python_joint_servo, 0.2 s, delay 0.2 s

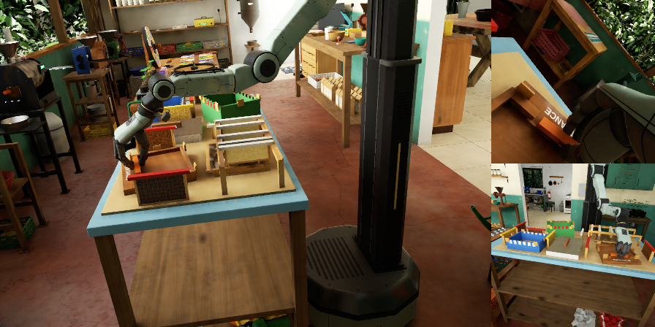R joints -18 42 53 -10 -58 4, 813 214 917, 3 -13 -99, 97 23 0, 12, tips 20 38 148, 30 69 149, 8 69 150, -13 48 74. Torso joints 722. Base. Camera 537 1425 1403, -6 -91 -40, -99 10 -8
arm.servo_j([-0.312, 0.729, 0.919, -0.183, -1.016, 0.074])
arm.gripper.move(0.012)
arm.move_thumb(0.020, 0.038, 0.148)
arm.move_index(0.030, 0.069, 0.149)
arm.move_middle(0.008, 0.069, 0.150)
arm.move_ring(-0.013, 0.048, 0.074)
torso.move(0.722)
base.move(0.000, 0.000, 0.000)

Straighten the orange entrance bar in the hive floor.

arm.servo_j([-0.308, 0.730, 0.937, -0.166, -1.035, 0.067])
arm.gripper.move(0.000)
arm.move_thumb(0.020, 0.048, 0.145)
arm.move_index(0.030, 0.065, 0.148)
arm.move_middle(0.008, 0.064, 0.148)
arm.move_ring(-0.013, 0.050, 0.069)
